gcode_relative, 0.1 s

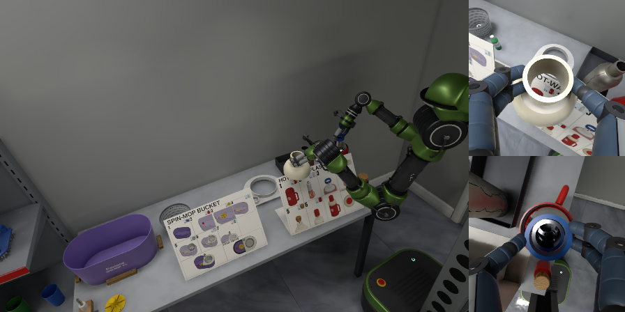R 622 72 274, 31 5 -95, 23 -97 2, 50, tips 0 -33 144, 12 34 146, -12 34 146. L 475 463 404, 73 23 -65, 30 -95 -1, 49, tips 0 35 145, 12 -32 146, -12 -32 146. Base. Camera -336 1094 1205, 74 -31 -60, -47 -87 -14

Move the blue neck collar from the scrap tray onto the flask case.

T1 G91 G1 X0.0 Y0.0 Z0.0 A0.0 B0.0 C0.0 S35.0
T2 G91 G1 X0.0 Y0.0 Z0.0 A0.0 B0.0 C0.0 S34.6
